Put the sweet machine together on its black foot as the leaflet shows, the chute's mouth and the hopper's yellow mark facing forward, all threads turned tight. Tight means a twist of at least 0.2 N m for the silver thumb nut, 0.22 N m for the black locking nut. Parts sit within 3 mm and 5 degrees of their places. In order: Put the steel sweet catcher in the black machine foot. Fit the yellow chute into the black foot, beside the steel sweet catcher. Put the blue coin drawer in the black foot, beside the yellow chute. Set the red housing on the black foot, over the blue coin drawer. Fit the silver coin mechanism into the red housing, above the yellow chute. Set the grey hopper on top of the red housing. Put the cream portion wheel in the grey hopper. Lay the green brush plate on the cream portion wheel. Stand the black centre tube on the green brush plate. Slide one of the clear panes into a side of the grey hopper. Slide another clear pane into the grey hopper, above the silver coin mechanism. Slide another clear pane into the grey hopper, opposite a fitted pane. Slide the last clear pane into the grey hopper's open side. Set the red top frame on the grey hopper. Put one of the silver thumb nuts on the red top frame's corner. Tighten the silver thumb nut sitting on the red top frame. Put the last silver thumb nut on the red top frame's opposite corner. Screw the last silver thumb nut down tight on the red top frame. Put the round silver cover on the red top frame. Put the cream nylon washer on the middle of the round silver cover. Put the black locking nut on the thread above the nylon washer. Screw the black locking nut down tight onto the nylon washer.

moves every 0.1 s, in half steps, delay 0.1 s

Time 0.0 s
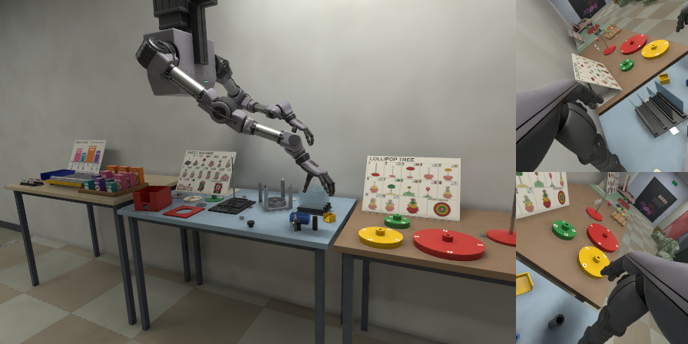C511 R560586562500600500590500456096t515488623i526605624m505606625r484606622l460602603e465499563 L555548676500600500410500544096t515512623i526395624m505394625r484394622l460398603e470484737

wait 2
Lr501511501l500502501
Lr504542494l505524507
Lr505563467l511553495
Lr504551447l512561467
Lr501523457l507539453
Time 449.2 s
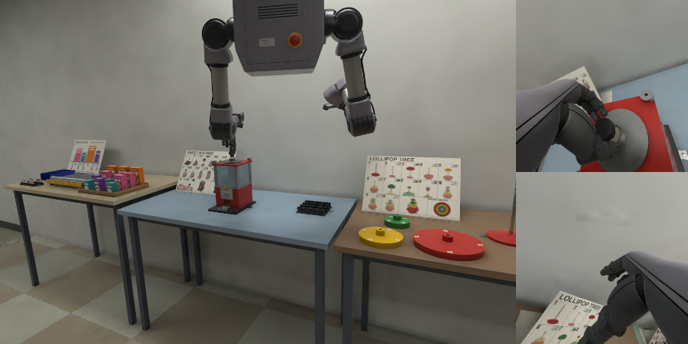C511 R622523637539592500572469562096t515488623i526605624m505606625r484606622l460602603e597516545 L461555667501600499519499402041t515481624i523425625m505425625r489460566l473462559e471517563

L500500502499386504500
L500498502499386504500
L500498502502388502500
L500498502500386502500
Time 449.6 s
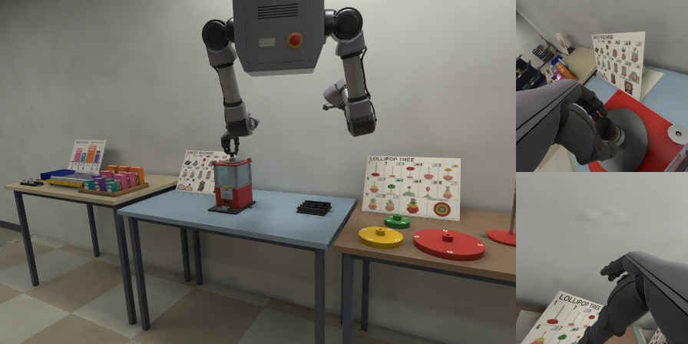C511 R622523637539592500572469562096t515488623i526605624m505606625r484606622l460602603e597516545 L461555667501600500585499448041t515481624i523425625m505425625r489460566l473462559e483512574

L498498502500386502500
L497496504500388502500
L498498500498386502500
L498496500498386502500
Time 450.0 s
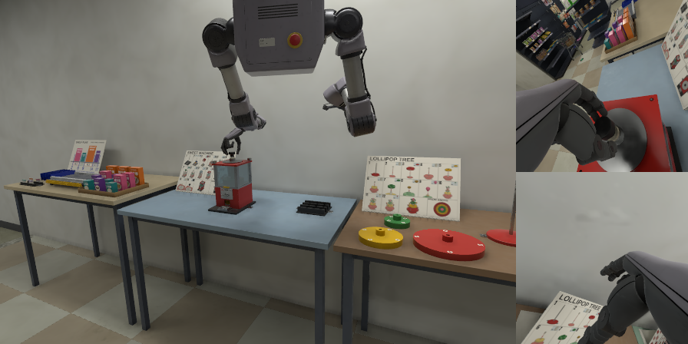C511 R622523637539592500572469562096t515488623i526605624m505606625r484606622l460602603e597516545 L461556667501600501593499537041t515481624i523425625m505425625r489460566l473462559e484501595

L496496499498386500500
L496496499498392500500
L496494499496432499500
hold
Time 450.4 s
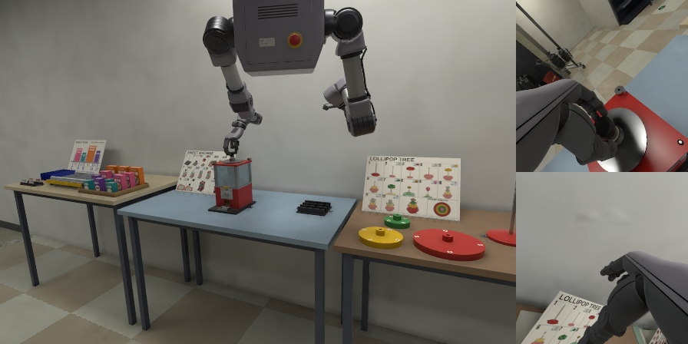C511 R622523638539592500572469562096t515488623i526605624m505606625r484606622l460602603e597516545 L461555667500600501548500588041t515481624i523425625m505425625r489460566l473462559e479485612

L501500496498494500500
hold
hold
L500498502500502500500t500499500i500502500m500501500
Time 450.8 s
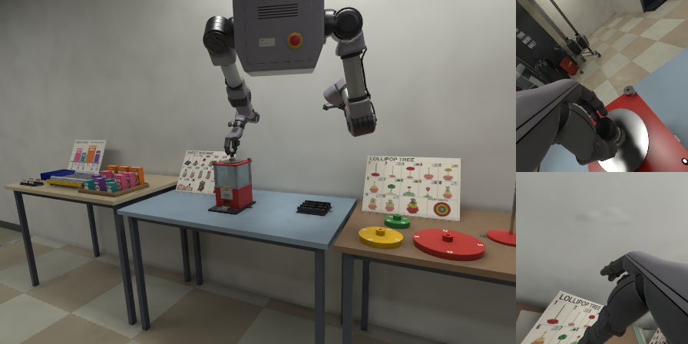C511 R622523637539592500572470562096t515488623i526605624m505606625r484606622l460602603e597516545 L461555667500600500545500589041t515481624i523425625m505425625r489460566l473462559e479484613

L500498502500506500500t500496500i500505500m500504500
L500500500500518500500
L500502498500534500500t500496500i500505500m500504500
L502502500500564500500t500497500i500505500m500504500
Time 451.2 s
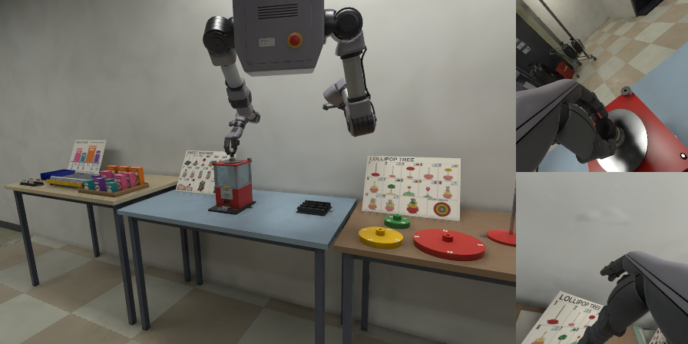C511 R622523637539592500572470562096t515488623i526605624m505606625r484606622l460602603e597516545 L461555667500600500561500579032t515478624i523430625m505430625r489460566l473462559e480488610

L502502502500594500500t500497500m500504500
L502502500500610500500t500497500i500501499m500499500
L502500500500612500500t499500500i500502499m500501500
L502500500502616502500t501488497i499508498m500506498r500500499l500500499
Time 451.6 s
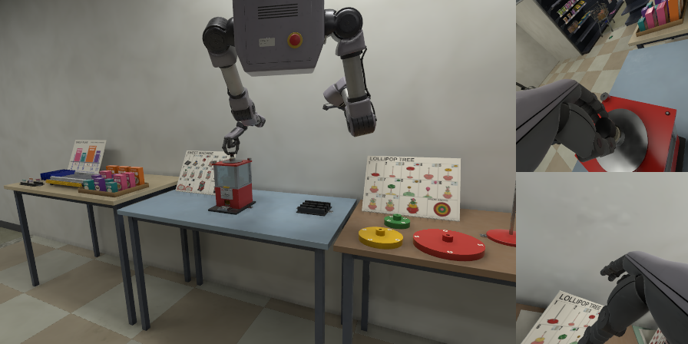C511 R622523637539592500572470562096t515488623i526605624m505606625r484606622l460602603e597516545 L461555667501600499597499523031t515476624i523430625m505430625r489460566l473462559e484503592

L502502498502616502500t502477493i499514497m500513496r500500497l500500497
L502502498502614500500t503469489i499518495m500516494
L502502498500616500500r500500497
L502502498500616500500t502471490r500500497l500500498
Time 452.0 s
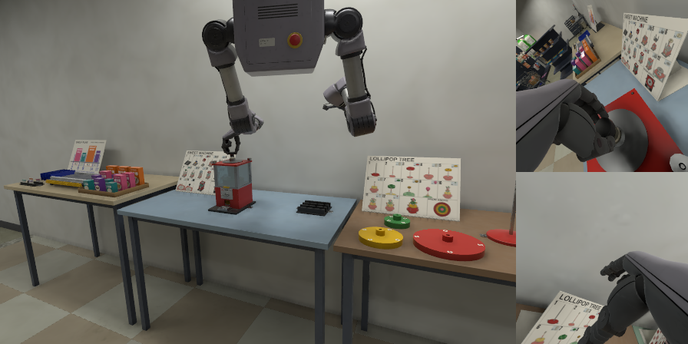C511 R622523637539592500572470562096t515488623i526605624m505606625r484606622l460602603e597516545 L461555667500600499581499442027t516474624i522432625m505432625r489460563l473462556e481513572

L500502498502614500500t502472491m500514495l500500498
L500502498502612498500t502475492i499515496m500513495r500500497l500500498
L500502498500614498500t502476493i499514497m500511496r500499497l500499498
L500502500500616498500t502479494i499512497m500510496l500499498
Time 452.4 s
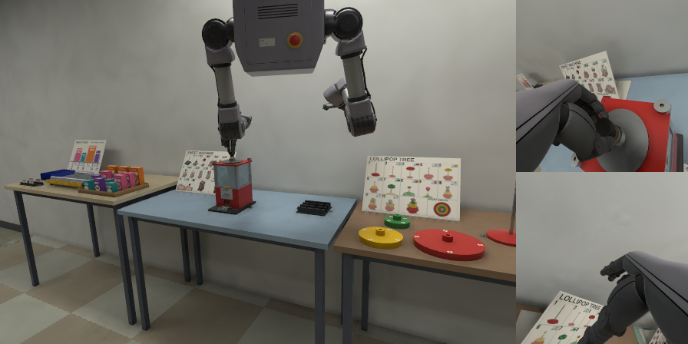C511 R622523637539592500572470562096t515488623i526605624m505606625r484606622l460602603e597516545 L461555667499600499512500401027t515475624i522433625m505432625r489460559l473462554e467517563

L500502500500614498500t501481495i499511497m500509497r500499497l500499498
L500502500498612498500t501482495i499510497m500508497r500499498l500499498
L500502500498614498500t501483496i499509498m500507498
L500502500498614498500t501483496r500499499l500499499
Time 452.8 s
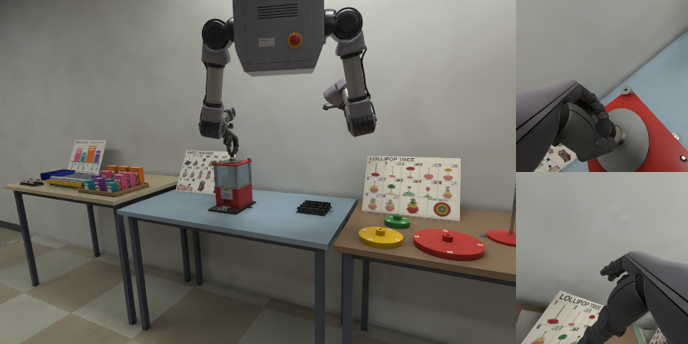C511 R622523637539592500572470562096t515488623i526605624m505606625r484606622l460602603e597516545 L461555667498600500427499432028t515476624i522433625m505432625r488458556l472460551e448513570

L498502500498616498500r500499499
L498502500498612498500
L498502500498616498500
L498502500496612497500
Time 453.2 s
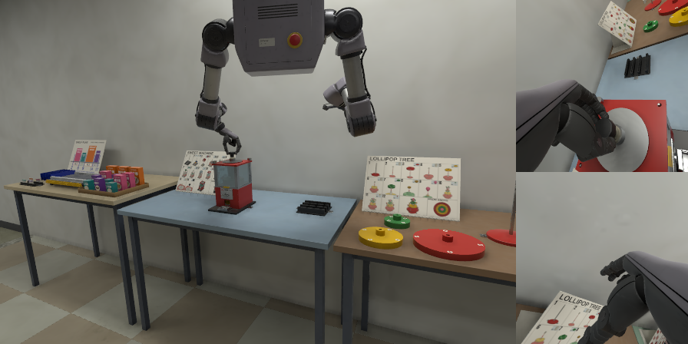C511 R622523637539592500572469562096t515488623i526605624m505606625r484606622l460602603e597516545 L461555667499600501400499509028t516475624i522433626m505432625r488457556l472460551e447504590

L500502502496614499500
L500502502498610500500
L502502502498606500500
L502500500498572500500
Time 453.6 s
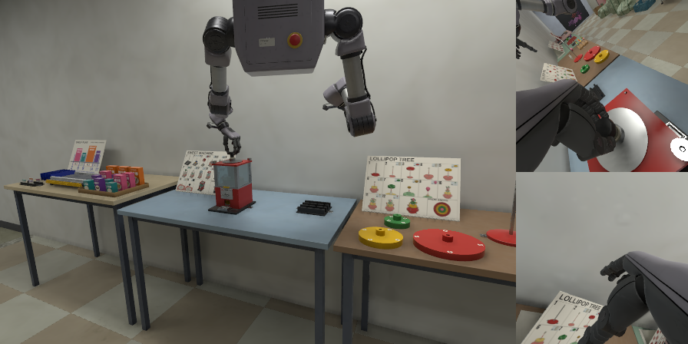C511 R622523637539592500572469562096t515488623i526605624m505606625r484606622l460602603e597516545 L461555667501600500434500575028t516475624i522432626m505432625r488457556l472460551e460487611

L502500498498530502500
L502502498500506502500
hold
hold
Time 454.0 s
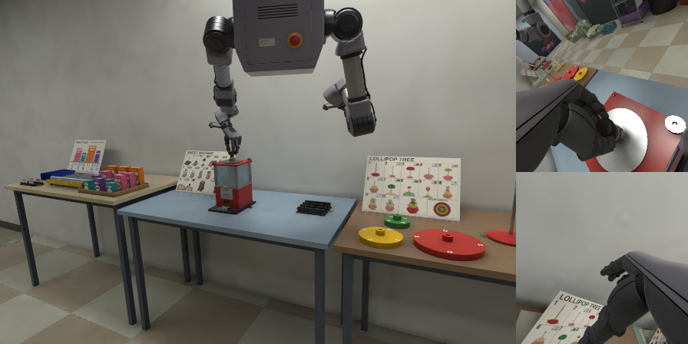C511 R622523637539592500572470562096t515488623i526605624m505606625r484606622l460602603e597516545 L461555667500600500438500579028t516475624i522432626m505432625r488457556l472460551e463483614

L500500500
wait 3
L502502500t500486497i499508498m500506498
L502502500500494500500t500494499i500504499m500503499
L502502498500480500500t500501500i500499500m500499500
L502502498500462500500
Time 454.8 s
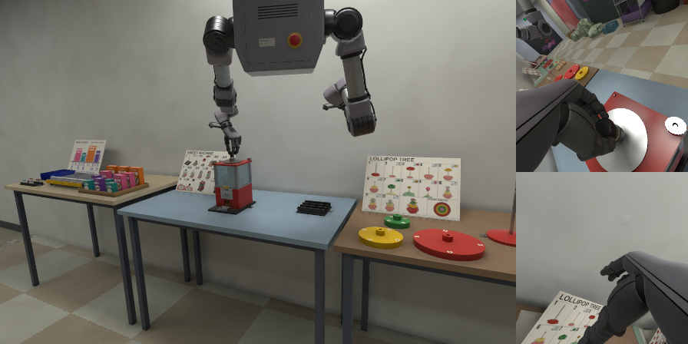C511 R622523637539592500572470562096t515488623i526605624m505606625r484606622l460602603e597516545 L461555667500600500431500572031t515477624i522431626m505431625r488457556l472460551e461485613

L502502500500430500500i500499500m500499500
L500502500500402500500t501500500i500499500m500499500
L499502496500388498500t501501500i500498500m500498500
L502500498502384498500t500505500i501494500m500495500r500501502l500501501
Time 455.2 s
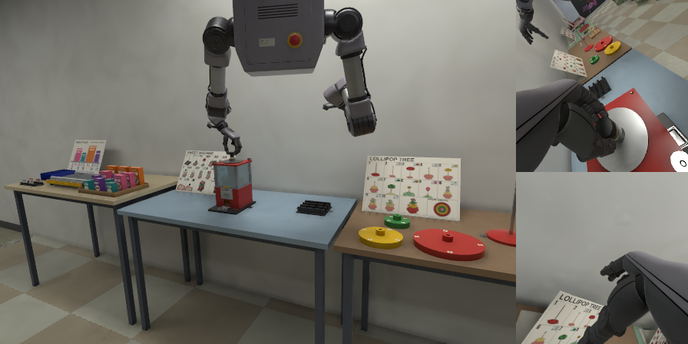C511 R622523637539592500572470562096t515488623i526605624m505606625r484606622l460602603e597516545 L461555667498600499401499510034t516478624i523429626m505429625r488457556l472460551e451499598

L502500498502386498500i501494500m500495500r500501505l500501504
L502500498503388496500t499503500i500496500r500503506l500501504
L502500500502386498500r500502506l500501505
L502500500502388498500i500501500r500501505l500501504
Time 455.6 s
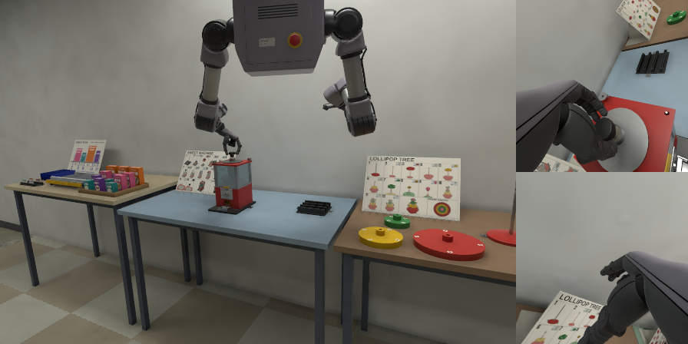C511 R622523637539592500572470562096t515488623i526605624m505606625r484606622l460602603e597516545 L461555667499600499425498434042t515482624i523424626m505425625r489460563l473462556e445510576

L502500500504384499500r500500504l500501504
L500500500504384501500
L502498502502386502500
L502498502502386502500
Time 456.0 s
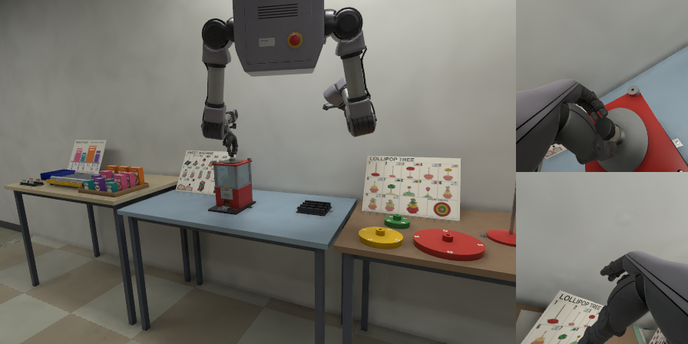C511 R622523637539592500572470562096t515488623i526605624m505606625r484606622l460602603e597516545 L461555667501600499488499401042t515482624i523425626m505425625r489460566l473462559e461517564

L502500500502388502500
L500500502502388502500
L502498502502386502500
L500498502499386504500
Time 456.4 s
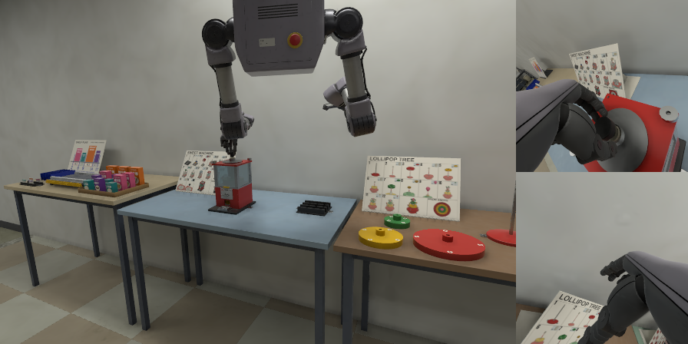C511 R622523637539592500572469562096t515488623i526605624m505606625r484606622l460602603e597516545 L461556667502600500573499431042t515482624i523425626m505425625r489460566l473462559e478515567

L500498502499386504500
L499498504500388502500
L500498502500386502500
L498498500500388502500
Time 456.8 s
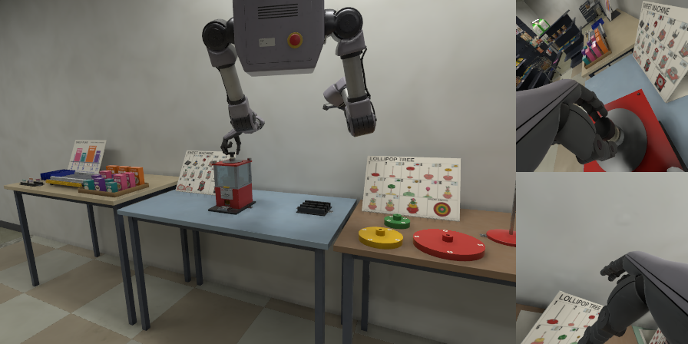C511 R622523637539592500572469562096t515488623i526605624m505606625r484606622l460602603e597516545 L461556667501600500600499497042t515482624i523425626m505425625r489460566l473462559e484507584

L498498500500386502500
L498498500498386500500
L498496500498386500500
L498496498498394500500
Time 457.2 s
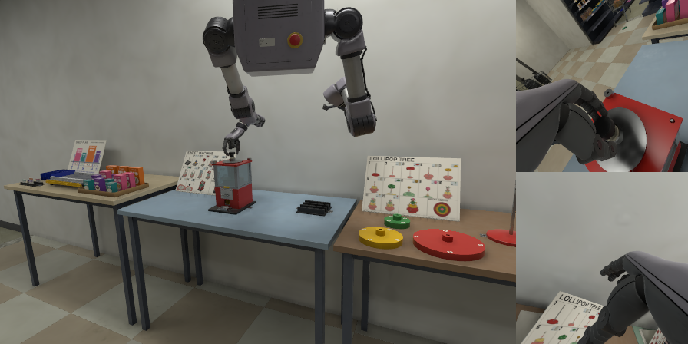C511 R622523637539592500572469562096t515488623i526605624m505606625r484606622l460602603e597516545 L461556667500600501563499578042t515482624i523425626m505425625r489460566l473462559e482492606

L498494498498432500500
hold
hold
L500500500498500500500
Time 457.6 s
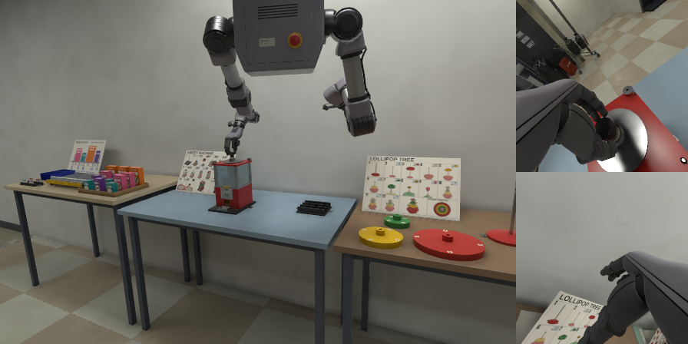C511 R622523637539592500572470562096t515488623i526605624m505606625r484606622l460602603e597516545 L461555667500600500546500589042t515482624i523425626m505425625r489460566l473462559e479485613

hold
hold
L500500498500502500500t500498500i500504500m500502500
L500500500500506500500t500495500i499507499m500505500
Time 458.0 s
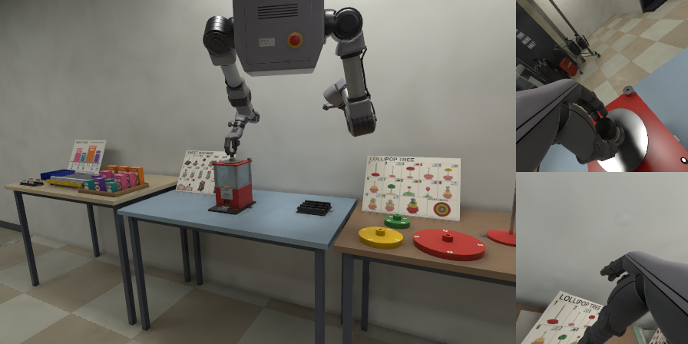C511 R622523637539592500572470562096t515488623i526605624m505606625r484606622l460602603e597516545 L461555667499600500547500589039t515481624i523427626m505426625r489460566l473462559e479484613

L500502500500518500500t500495500i499507499m500505500
L500500500500534500500t500495500i499506500m500505500
L502502500500564500500t500495500i500501500m500505500
L502502502500594500500t500495499i500502499m500502499
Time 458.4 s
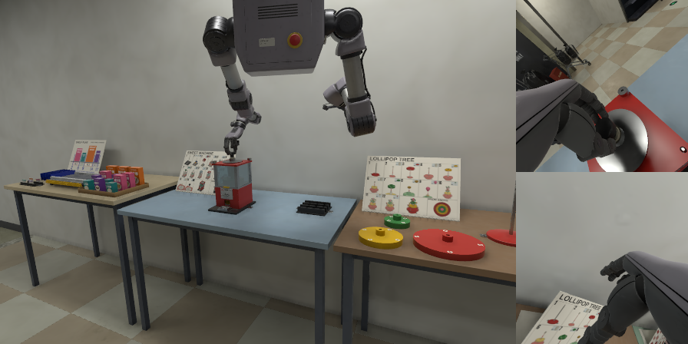C511 R622523637539592500572470562096t515488623i526605624m505606625r484606622l460602603e597516545 L461555667500600500574500567030t515476625i522431626m505431626r489460566l473462559e481491607

L502502500500610500500t501484496i499509497m500507497r500500498l500500498
L502502500500614500500t502474492i499515496m500513495r500500497
L502500500500616502500t502473491i499515496m500514495l500500497
L502500500502614502500t502473491i499516496m500515495r500500497
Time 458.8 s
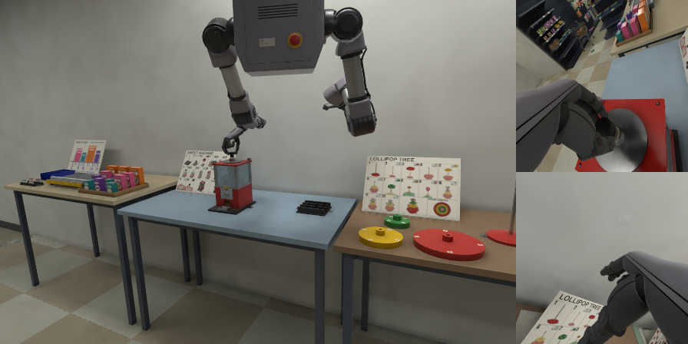C511 R622523637539592500572470562096t515488623i526605624m505606625r484606622l460602603e597516545 L461555667500600499599500490027t515474624i522432625m505431625r489460563l473462557e484506586

L502500498502616500500m500514495r500500497l500500498
L500500498500612500500t502475492i499515496m500513495l500500498
L500502498500614500500t502477492i499514496r500500497l500500498
L500502500502614500500t502479493i499512496m500511496l500500498
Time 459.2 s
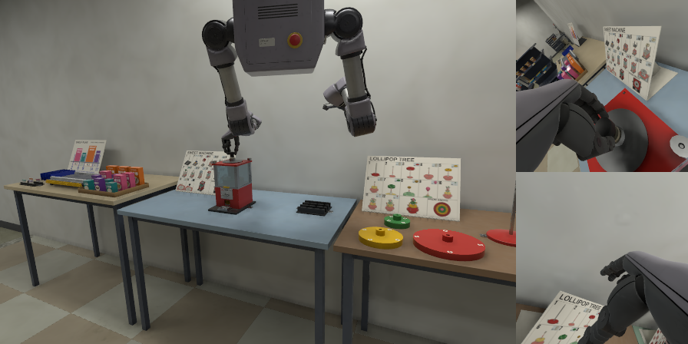C511 R622523637539592500572470562096t515488623i526605624m505606625r484606622l460602603e597516545 L461555667500600499560499420027t515474624i522432625m505432625r489460559l473462554e479515568

L500500498502616498500t502481495i499511497m500510497r500499497l500499498
L500500498500614498500t502481495m500509497l500499498
L500500500500616498500l500499498
L500502500500614498500t501481495r500499499
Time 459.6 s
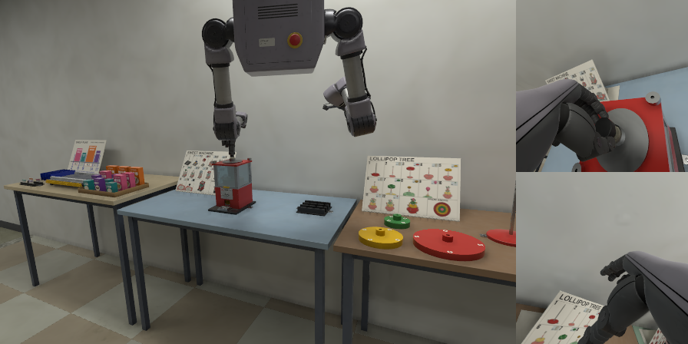C511 R622523637539592500572470562096t515488623i526605624m505606625r484606622l460602603e597516545 L461555667499600500490499400028t515475624i522432625m505432625r488459557l473461552e462517563

L500502500498612498500i499510498l500499499
L500502500498614498500
L500500500498614498500r500499499l500499499
L498502500498616498500
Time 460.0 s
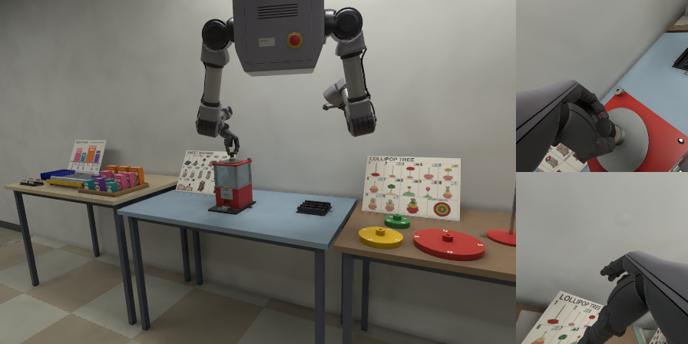C511 R622523637539592500572470562096t515488623i526605624m505606625r484606622l460602603e597516545 L461555667498600500414498449028t515476624i522433625m505432625r488458556l472460551e446511574

L498502500498614498500
L498502500496612497500
L498502500496612497500t501482495m500507498
L500502502496614499500
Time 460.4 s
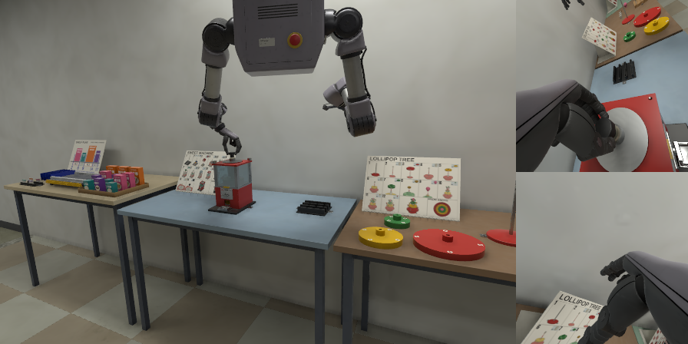C511 R622523637539592500572469562096t515488623i526605624m505606625r484606622l460602603e597516545 L461556667499600501402499518028t515475624i522433625m505432625r488457556l472460551e450500596

L500502502498614500500
L500500500498606500500t501481495m500509497
L502500498498570502500i499511497
L502500498498528502500
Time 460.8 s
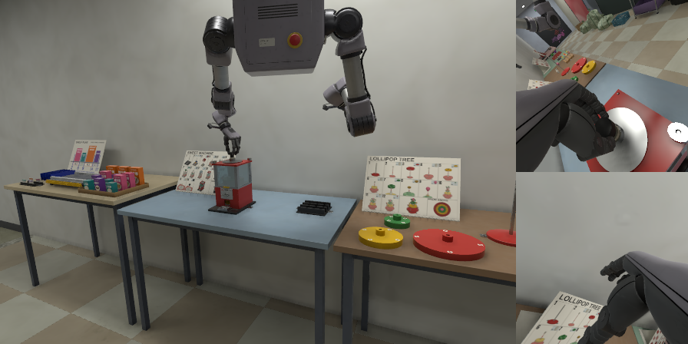C511 R622523638539592500572469562096t515488623i526605624m505606625r484606622l460602603e597516545 L461555667500600501436500577028t516475624i522432625m505432625r488457556l472460551e462484614

hold
hold
Lt500486497i499507498m500506498
L502500500500494500500t500495499i500503499m500502499
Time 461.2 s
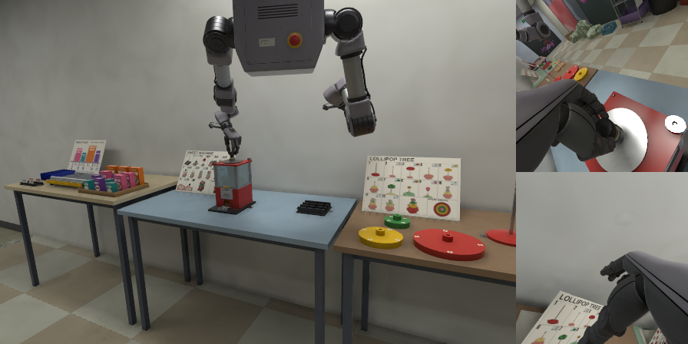C511 R622523637539592500572470562096t515488623i526605624m505606625r484606622l460602603e597516545 L461555667500600500438500579028t515476624i522433625m505432625r488457556l472460551e463483615

L502500500500480500500t500500499i500499500m500499500
L500500500500460500500t500501500
L500502500500430500500i500499500m500499500
L500502500500402500500i500499500m500499500
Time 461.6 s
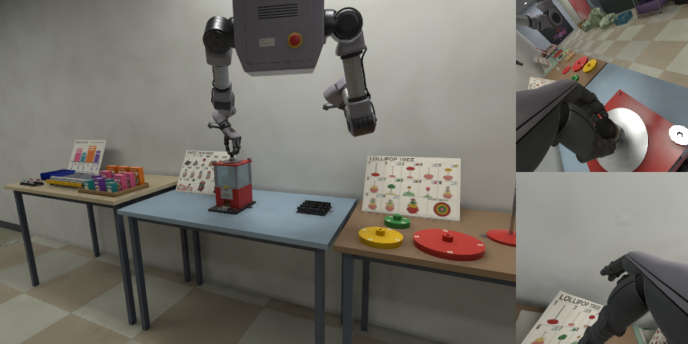C511 R623523638539592500572470562096t515488623i526605624m505606625r484606622l460602603e597516545 L461555667499600500418499557032t515478624i522431625m505431625r488457556l472460551e457491608

L500502498500390500500t501502500i500498500m500497500
L500500498502386498500t500505500i501494500m500495500r500501502l500501502
L502500498502384498500t500504500r500501505l501502505
L500500498502384498500i500497500m500497500r500501505l501503506
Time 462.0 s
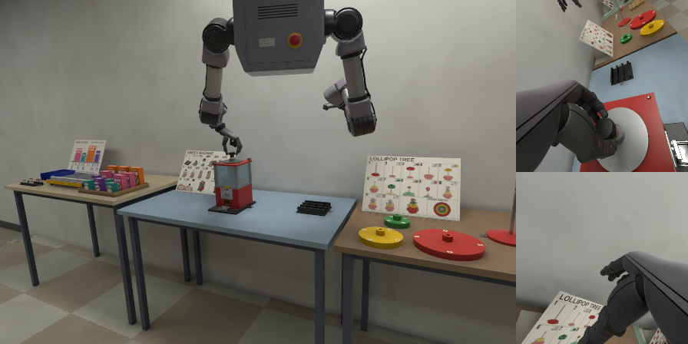C511 R622523637538592500572470562096t515488623i526605624m505606625r484606622l460602603e597516545 L461556667498600499402498480040t515481624i523425625m505426625r488458558l473461553e446506586

L502500500502384498500r500501505l500501505
L502500502504388499500r500501505l500500504
L502500502504386499500r500501505
L500500502502386500500
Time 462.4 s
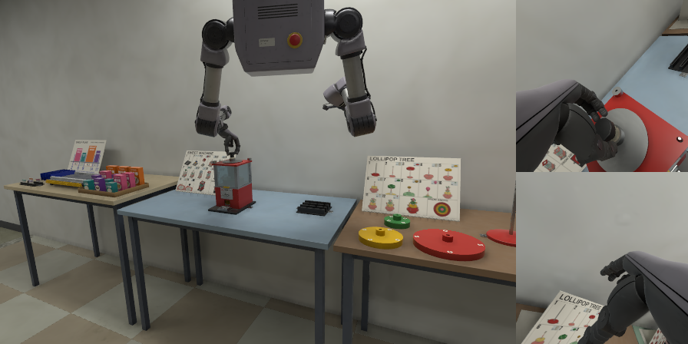C511 R622523637539592500572470562096t515488623i526605624m505606625r484606622l460602603e597516545 L461556667501600499459499409042t515482624i523425625m505425625r489460565l473462559e451514568

L500500502502386502500l500500501
L500498502502388502500
L500500500502388502500
L500500502501384504500
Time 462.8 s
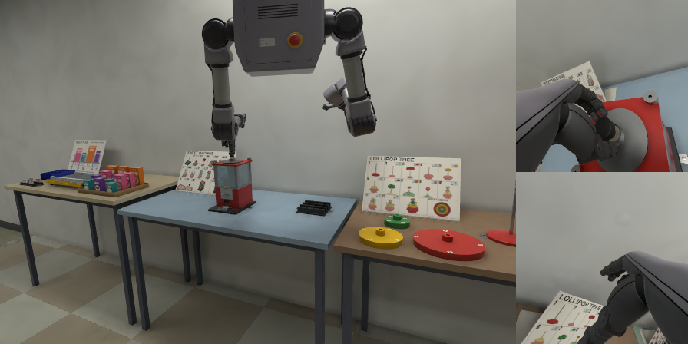C511 R622523637539592500572470562096t515488623i526605624m505606625r484606622l460602603e597516545 L461556667502600499530499404042t515482624i523425625m505425625r489460566l473462559e470517563

L501500504499388504500
L501498504499388504500
L500498502499386504500
L500498502499388504500
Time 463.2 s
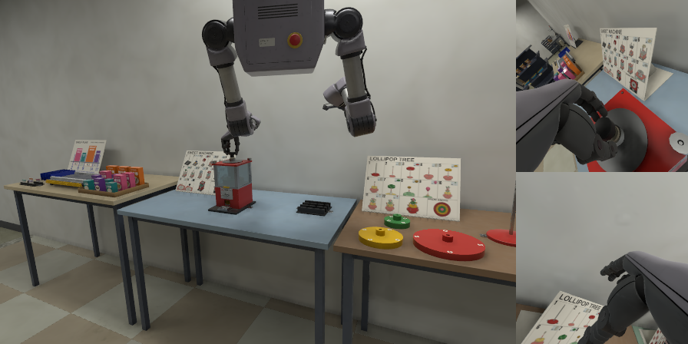C511 R623523637539592500572469562096t515488623i526605624m505606625r484606622l460602603e597516545 L461556667501600500590499457042t515482624i523425625m505425625r489460566l473462559e483512574

L498498502500386502500
L498498502500386502500
L498498500498384502500
L498498500498388502500
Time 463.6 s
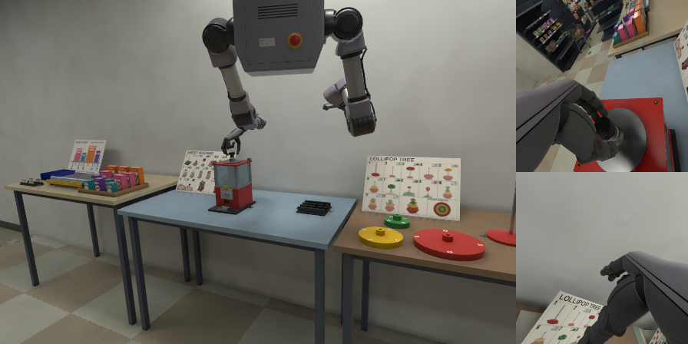C511 R622523637539592500572469562096t515488623i526605624m505606625r484606622l460602603e597516545 L461556667500600501589499547042t515482624i523425625m505425625r489460566l473462559e484501595

L498496500498386500500
L498496500498394500500
L498494498496430499500
L498494498496472499500
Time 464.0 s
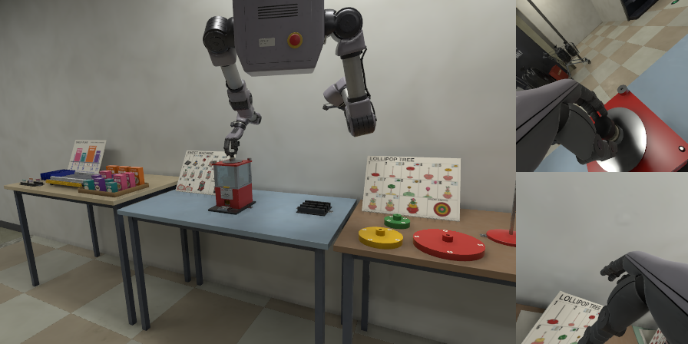C511 R622523638539592500572469562096t515488623i526605624m505606625r484606622l460602603e597516545 L461555667499600500546500589042t515482624i523425625m505425625r489460566l473462559e479485613

hold
hold
hold
hold
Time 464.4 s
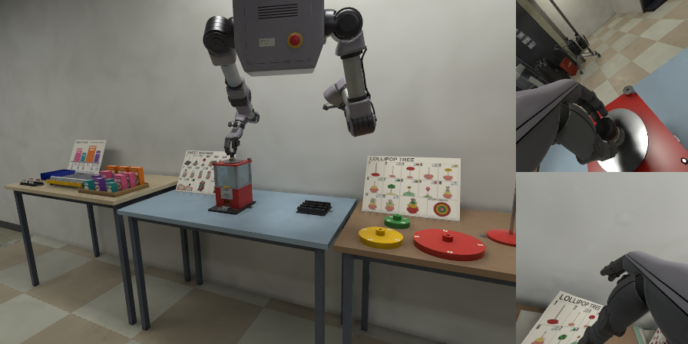C511 R622523637539592500572470562096t515488623i526605624m505606625r484606622l460602603e597516545 L461555667500600500546500589042t515482624i523425625m505425625r489460566l473462559e479484613

L500502500500502500500t500496500i500504500m500503500
L500500500500506500500t500495500i500505500m500504500
L500500500500518500500t500495500i500505500m500504500
L500500500500534500500t500495500i500505500m500504500
L502502500500566500500t500496500i500504500m500504500
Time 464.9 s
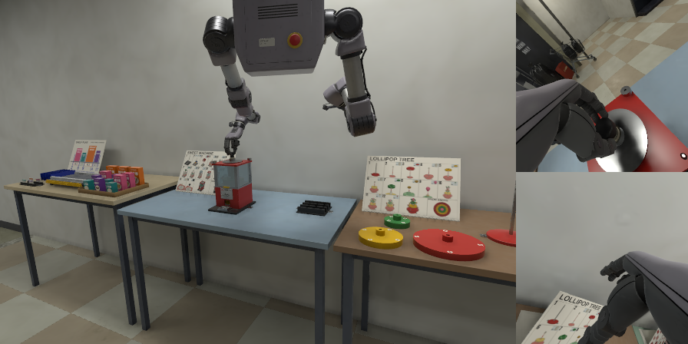C511 R622523637539592500572470562096t515488623i526605624m505606625r484606622l460602603e597516545 L461555667500600500557500582032t515477625i522431626m505430625r489460566l473462560e480487610

L502502500500596500500t500501500i500501500m500504500
L502502498500610500500t500489497i499507498m500505498r500500499l500500499
L502502500500614500500t501477493i499512496m500509496r500500497l500500497
L502502502502614500500t502471490i499515495m500511495
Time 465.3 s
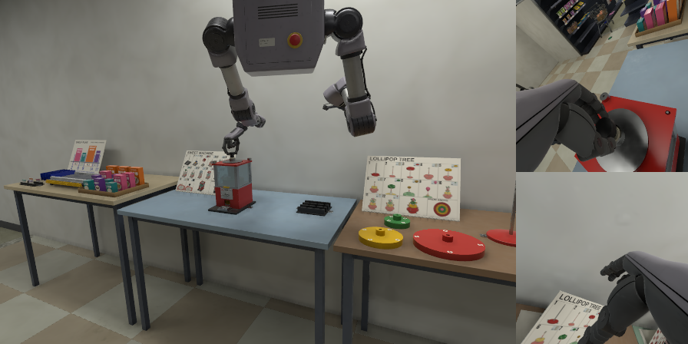C511 R622523637539592500572470562096t515488623i526605624m505606625r484606622l460602603e597516545 L461556667501600499598499521028t515475624i522431625m505432625r489460565l473462558e484503591

L502500500502612500500t502473491r500500497
L502500500502614502500t503472491i499516496m500512496r500500497l500500498
L502500500502614502500l500500498
L500500500502616500500r500500497l500500498
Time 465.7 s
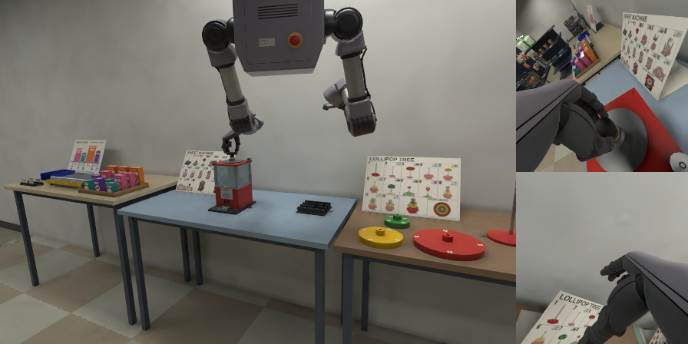C511 R622523637539592500572470562096t515488623i526605624m505606625r484606622l460602603e597516545 L461556667500600499575500434027t514474624i522432625m505432625r489460561l473462555e482513572

L500500500500614498500t503475492i499515496r500499497l500500498
L500500500500614498500t503477493i499513496m500510497l500499498
L500502500500612498500t503479494i499512497m500509497r500499498l500499498
L500500500500614498500t503481494i499511497m500508497r500499498l500499498
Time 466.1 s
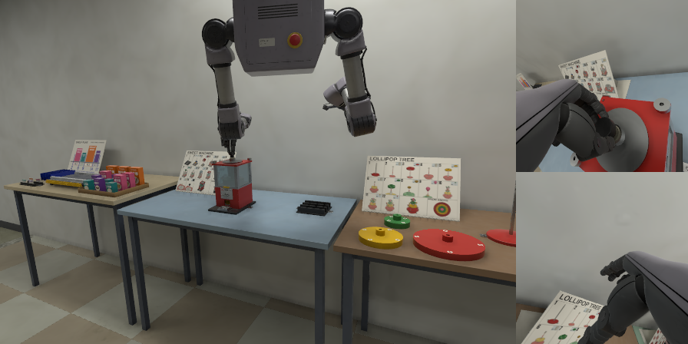C511 R622523637539592500572470562096t515488623i526605624m505606625r484606622l460602603e597516545 L461556667499600499513499401027t515475624i522432625m505432625r488459558l473461553e467517563

L502500500500616498500t503482495
L502502500500614498500i499510497r500499499l500499499
L500502500498612498500t502481495i499510497m500507498r500499499l500499499
L500500498498614498500t502479494i499511497m500508498
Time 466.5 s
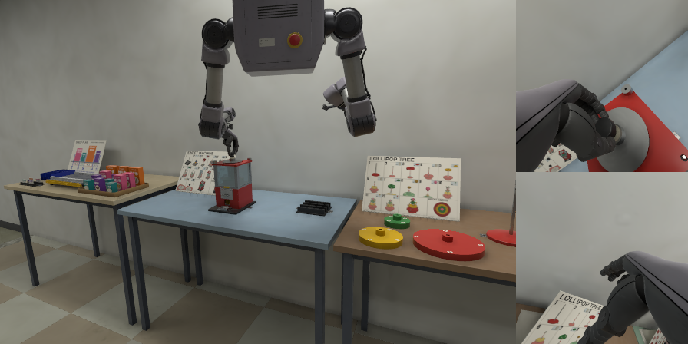C511 R622523637539592500572470562096t515488623i526605624m505606625r484606622l460602603e597516545 L461556667498600500435499424028t516475624i522432625m505432624r488457556l472460551e448513570

L500500498496616497500t502478493i499512497
L500502500496612497500t502477493m500508497
L500502500496614497500
L500502498498614498500
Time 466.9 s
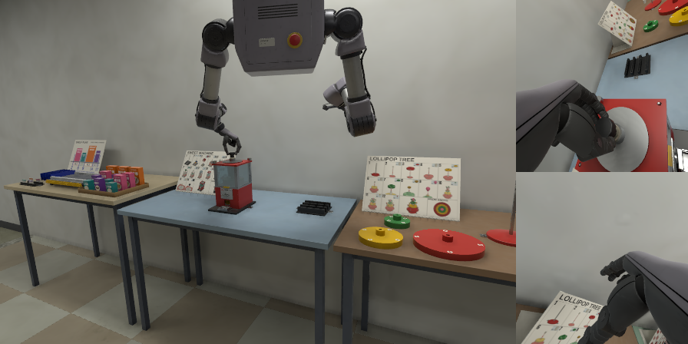C511 R622523637539592500572469562096t515488623i526605624m505606625r484606622l460602603e597516545 L461556667499600501400499508027t516475624i522432625m505432624r488457556l472460551e447503590

L500502500498614500500
L500502500496610501500
L500500498496602501500
L500500498498568502500
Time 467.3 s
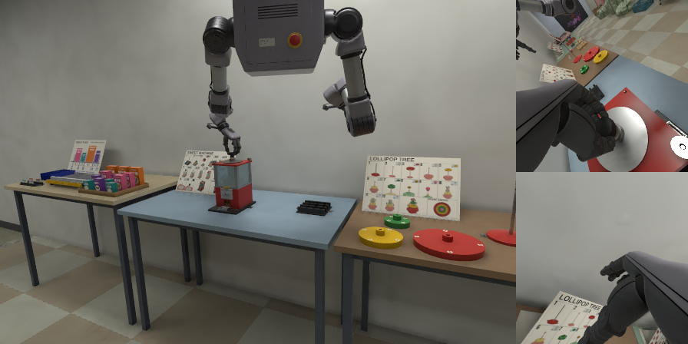C511 R622523637539592500572469562096t515488623i526605624m505606625r484606622l460602603e597516545 L461556667501600501429500570027t516475624i522432625m505432624r488457556l472460551e460486612

L500500498498528502500
hold
hold
Lt501481495i499511497m500507498
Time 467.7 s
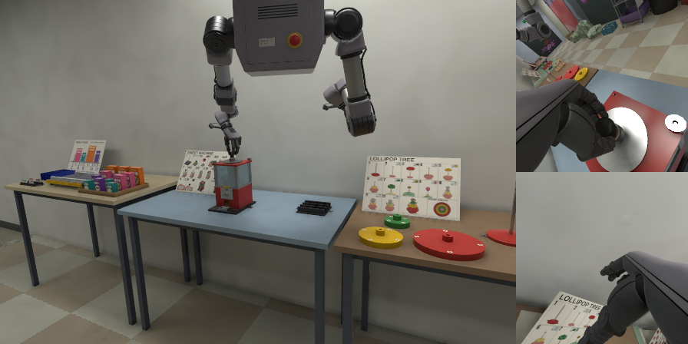C511 R622523637539592500572469562096t515488623i526605624m505606625r484606622l460602603e597516545 L461556667500600500438500579027t516475624i522432625m505432624r488457556l472460551e463482616

L500500498500494502500t500492498i500505499m500503499
L500500498500480500500t500501500i500499500m500499500
L500500498500462500500
L500502500500430500500t501500500m500499500
